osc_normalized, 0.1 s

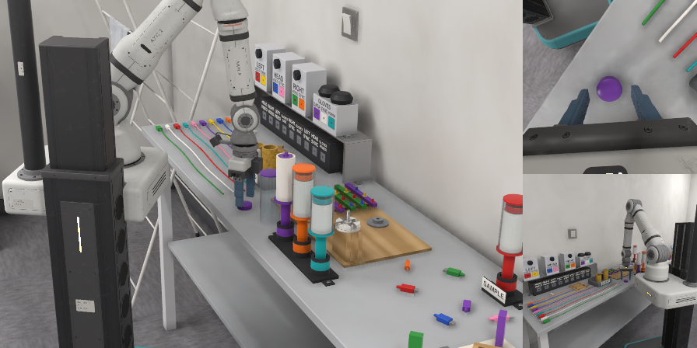R 136 -330 30, 0 0 -100, 97 -24 0, 60. Base. Camera -1940 -694 919, 92 14 -36, 15 -99 0

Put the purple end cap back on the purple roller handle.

[0.000, 0.002, -0.020, 0.000, 0.000, 0.000, 0.50, 0.000, 0.000, 0.000]
